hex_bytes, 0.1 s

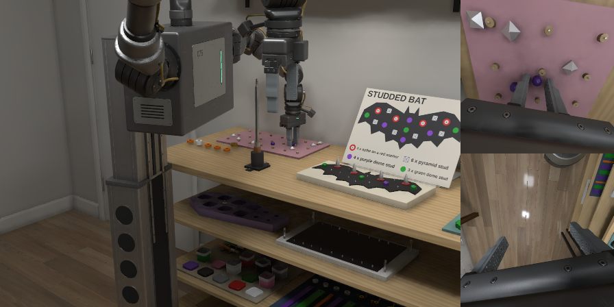R 97 228 1095, 0 100 0, 38 0 92, 110. L 244 656 2282, 0 100 0, -73 0 -69, 28. Base. Camera 679, -1 29 96, 100 2 0

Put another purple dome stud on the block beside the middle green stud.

8008008008008008000007FE801804800800800FFF800800800
